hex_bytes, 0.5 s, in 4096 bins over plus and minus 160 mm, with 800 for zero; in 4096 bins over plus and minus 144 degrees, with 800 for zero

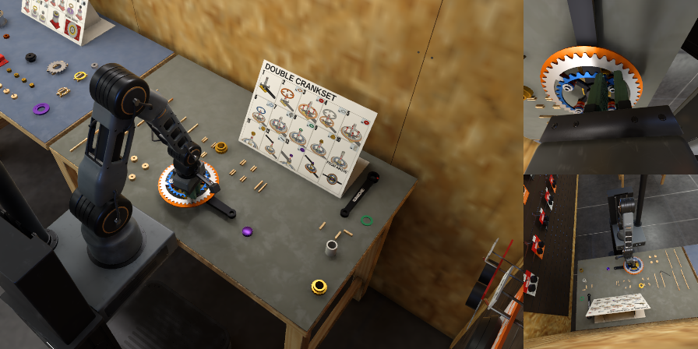R -214 1200 907, 1 100 0, -44 0 -90, 14. Base. Camera 1273, 0 78 63, 100 0 0

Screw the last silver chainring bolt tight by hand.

7F98107FF7FF800858FFF800800800
